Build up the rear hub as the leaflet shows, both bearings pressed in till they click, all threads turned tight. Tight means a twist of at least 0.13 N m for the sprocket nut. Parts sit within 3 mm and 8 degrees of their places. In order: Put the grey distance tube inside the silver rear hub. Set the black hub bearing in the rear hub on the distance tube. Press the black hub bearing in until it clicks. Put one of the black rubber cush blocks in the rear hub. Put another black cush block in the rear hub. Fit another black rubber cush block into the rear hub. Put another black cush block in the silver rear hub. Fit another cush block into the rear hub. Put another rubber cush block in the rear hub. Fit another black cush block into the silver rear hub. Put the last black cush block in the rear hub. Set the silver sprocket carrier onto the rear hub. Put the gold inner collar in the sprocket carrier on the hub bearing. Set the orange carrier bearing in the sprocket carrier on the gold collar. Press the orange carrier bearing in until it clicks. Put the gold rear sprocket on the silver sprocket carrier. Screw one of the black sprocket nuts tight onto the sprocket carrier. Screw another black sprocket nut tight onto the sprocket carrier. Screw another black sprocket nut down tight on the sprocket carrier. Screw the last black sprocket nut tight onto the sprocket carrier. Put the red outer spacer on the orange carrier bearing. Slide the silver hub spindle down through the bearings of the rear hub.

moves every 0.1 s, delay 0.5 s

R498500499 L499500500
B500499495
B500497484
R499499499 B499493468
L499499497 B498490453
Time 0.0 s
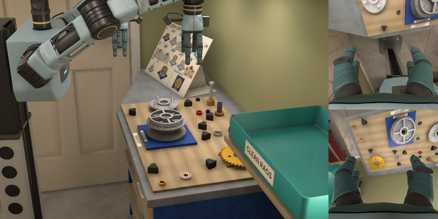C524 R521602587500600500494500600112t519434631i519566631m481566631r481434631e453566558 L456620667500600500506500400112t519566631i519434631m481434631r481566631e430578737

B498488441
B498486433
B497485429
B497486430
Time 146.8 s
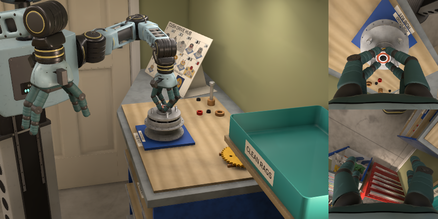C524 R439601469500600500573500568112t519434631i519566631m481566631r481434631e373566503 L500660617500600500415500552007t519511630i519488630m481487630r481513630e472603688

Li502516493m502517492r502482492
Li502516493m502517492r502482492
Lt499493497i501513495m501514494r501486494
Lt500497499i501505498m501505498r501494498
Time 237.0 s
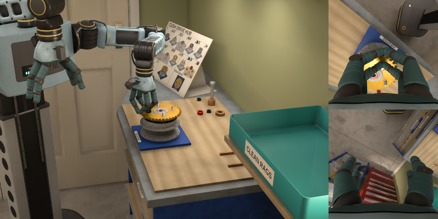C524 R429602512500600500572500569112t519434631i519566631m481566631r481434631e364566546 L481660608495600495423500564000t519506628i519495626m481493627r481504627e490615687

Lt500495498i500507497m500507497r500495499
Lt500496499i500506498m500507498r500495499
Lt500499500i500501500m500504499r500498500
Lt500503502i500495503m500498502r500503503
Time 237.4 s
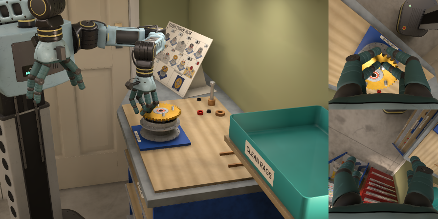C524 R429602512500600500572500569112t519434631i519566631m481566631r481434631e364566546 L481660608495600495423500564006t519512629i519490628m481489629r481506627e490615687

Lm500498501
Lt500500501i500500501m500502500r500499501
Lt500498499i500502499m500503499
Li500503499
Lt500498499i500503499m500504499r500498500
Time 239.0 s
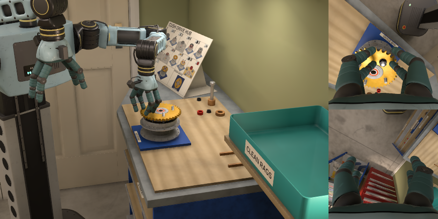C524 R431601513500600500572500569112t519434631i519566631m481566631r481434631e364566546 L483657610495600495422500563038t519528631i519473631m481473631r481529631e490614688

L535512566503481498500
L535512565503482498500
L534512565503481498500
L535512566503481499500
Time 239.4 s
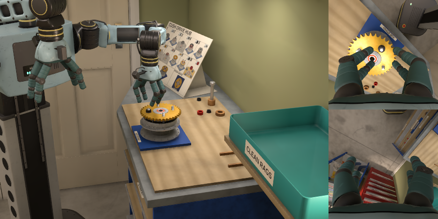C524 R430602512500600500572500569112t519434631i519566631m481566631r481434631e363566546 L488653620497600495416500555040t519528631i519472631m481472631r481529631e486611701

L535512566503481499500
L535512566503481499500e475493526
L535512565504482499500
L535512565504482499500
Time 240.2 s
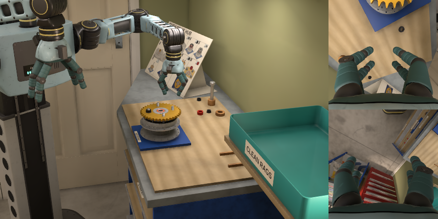C524 R430601513500600500572500569112t519434631i519566631m481566631r481434631e363566546 L511661661499600500402499517040t519528631i519471631m481472631r481529631e468604726

L535513563503482499500
L532516559503483500500
L529519552503485500500
L521524539503489500500
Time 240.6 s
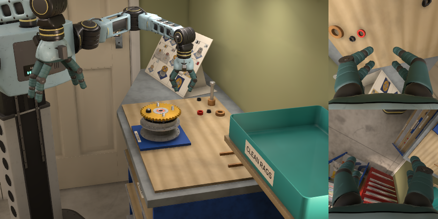C524 R430601513500600500572500569112t519434631i519566631m481566631r481434631e363566545 L523665681499600503400499498040t519528631i519471631m481472631r481529631e464603729

L512528523502493499500
L505528510
L501525503
L500518500
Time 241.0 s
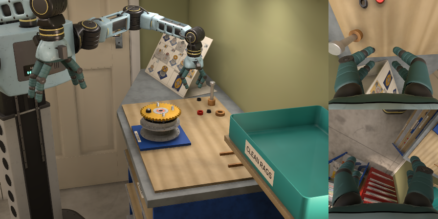C524 R430601513500600500572500569112t519434631i519566631m481566631r481434631e363566545 L534670701498600505402499478040t519528631i519471631m481472631r481529631e466603728

L499511500
hold
hold
hold
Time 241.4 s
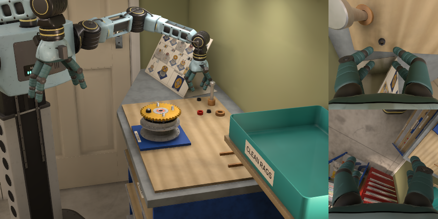C524 R430601513500600500572500569112t519434631i519566631m481566631r481434631e363566545 L538679709498600507404500470040t519528631i519471631m481472631r481529631e468604726

hold
L499505500t500494500i500505500m500505500r500495500
L500510501500501500500
L500514502i500505500m500505500r500495500
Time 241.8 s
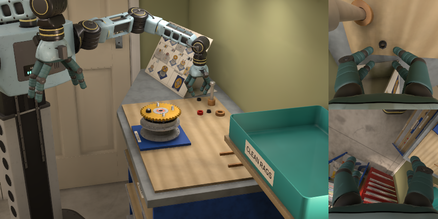C524 R430601513500600500572500569112t519434631i519566631m481566631r481434631e363566545 L538682709498600507405500470040t519528631i519471631m481472631r481529631e469605726

L500515502t500496499i500507499m500506499r500493499
Lt500500499i500502500m500502500r500498500
L499506500t500501500r500499500
hold
hold
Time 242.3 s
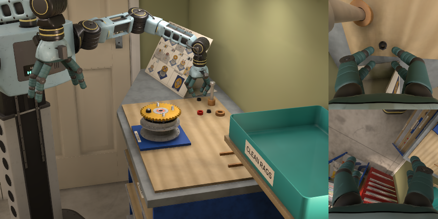C524 R430601513500600500572500569112t519434631i519566631m481566631r481434631e363566545 L538684709498600507404500471032t519523631i519475631m481475631r481526631e470605725

hold
Lt500495500i500505500m500505500r500495500
L499500500
Lt500495500r500495500
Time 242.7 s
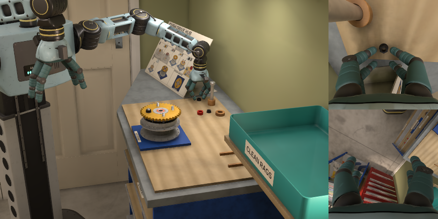C524 R430601513500600500572500569112t519434631i519566631m481566631r481434631e363566545 L539688709498600507404500471028t519522631i519478631m481478631r481522631e470606725

Lt500495500i500505500m500505500r500495500
Lt500495500i500505500m500505500r500495500
Lt500495500i500505500r500495500
Lt500494500i500506500m500505500r500495500
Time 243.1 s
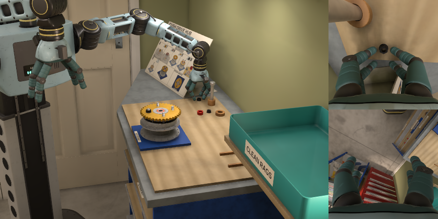C524 R430601513500600500572500569112t519434631i519566631m481566631r481434631e363566545 L539688709498600507404500471023t519520631i519480631m481481631r481519631e470606724

Lt500499500i500503500m500504500r500496500
L498501500t500496498i500507497m500505498r500495498
Lt500492496i500514494m500510495r500490495
Lt500489495i500518492m500513493r500487493
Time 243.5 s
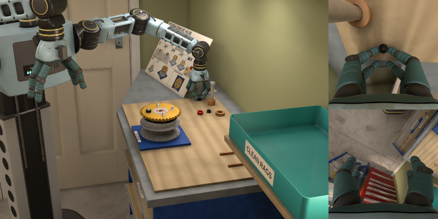C524 R430601513500600500572500569112t519434631i519566631m481566631r481434631e364566545 L539688709498600507404500471015t519515631i519483631m481486631r481514631e470606724

hold
L498499500i500518493m500509496r500491496
L497492499500499501500
L496485496500495500500
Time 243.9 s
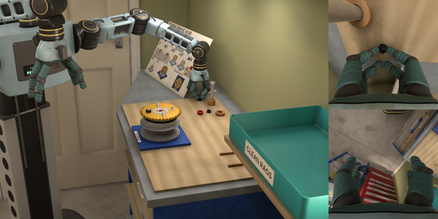C524 R430601513500600500572500569112t519434631i519566631m481566631r481434631e364566546 L539688709498600507404500471013t519513631i519484631m481492629r481508630e470606725

L492479486500482500500e497499504
L486477474500468500500e496500504
L482478465500456500500
L480480459500450500500
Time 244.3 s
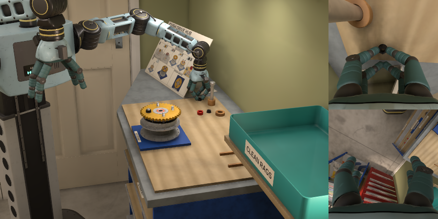C524 R430602513500600500572500569112t519434631i519566631m481566631r481434631e363566545 L539688709498600507404500471011t519513630i519485631m481494628r481506628e470606725

L479481456500447500500
L480483455500446500500
L480483454500446501500
L481483453500446501500
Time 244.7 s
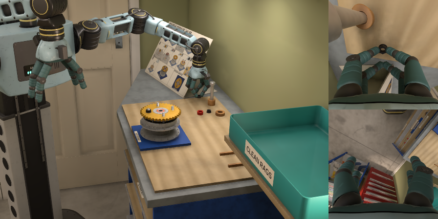C524 R430601513500600500572500569112t519434631i519566631m481566631r481434631e363566545 L536681703496600506415500447011t519513630i519485631m481494628r481506628e469605726

L482483453500445501500
L484483452500445500500
L486483453500445500500
L487483453500445500500
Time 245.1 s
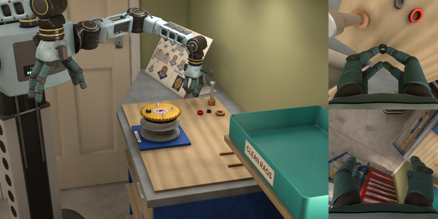C524 R430601513500600500572500569112t519434631i519566631m481566631r481434631e364566546 L530676689494600503457500410011t519513630i519485631m481494628r481506628e469605726

L488483454500445500500
L488483454500445500500
L489484454500445500500
L490483455499445500500
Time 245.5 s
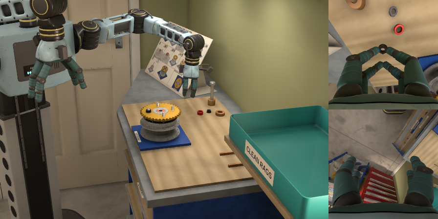C524 R430601513500600500572500569112t519434631i519566631m481566631r481434631e364566546 L525671674493600500514501401011t519513630i519485631m481494628r481506628e471605724

L491484456499445500500
L492483457499445500500
L492483458500446500500e517505477
L493483459500446500500e517504475
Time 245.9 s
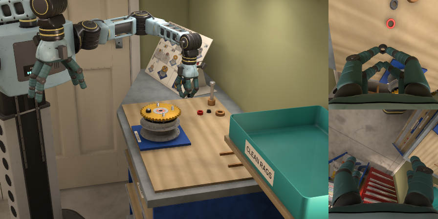C524 R430601513500600500572500569112t519434631i519566631m481566631r481434631e364566546 L522666660495600496567501426011t519513630i519485631m481494628r481506628e475607720

L493483461500445500500e517502475
L493483462500445500500e515502473
L493483463500445500500e516501470
L492483464500445500500
